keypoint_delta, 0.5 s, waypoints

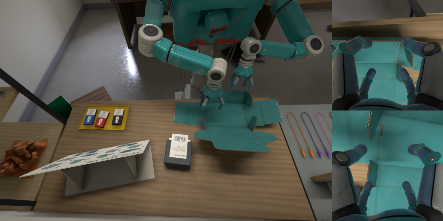R 171 685 460, 3 100 -2, 74 -4 -67, 89, tips 0 -51 123, 51 0 124, 0 51 123, -52 0 123. L 340 706 559, -3 94 -34, 76 24 60, 71, tips 0 42 123, 42 0 123, 0 -42 123, -43 0 123. Base. Camera 810, -6 85 52, 100 7 0

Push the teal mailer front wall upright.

R536589491500496518486505492t500500500i500500500m500500500r500500500 L489512518501500495494493491t500500500i501500500m500499500r499500500 B500500500
